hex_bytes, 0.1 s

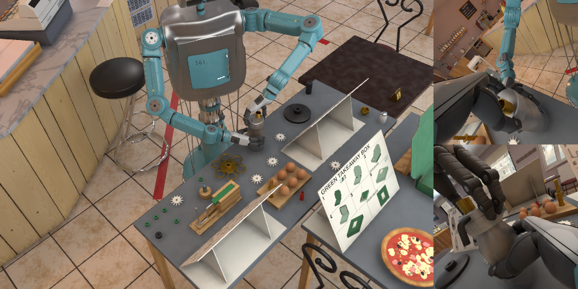R 82 1400 1348, 73 35 59, 63 0 -78, 72, tips 15 4 125, 21 91 126, 4 91 126. L 80 1308 1351, 0 100 -1, 92 0 40, 64, tips 15 -8 124, 21 -86 126, 4 -86 125. Base. Camera 1486, -5 73 68, 100 7 0

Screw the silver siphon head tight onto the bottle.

80080080080080080065D8008008008008008008008008007F880280E8067FFA757D3800800800800800800800800800800800800
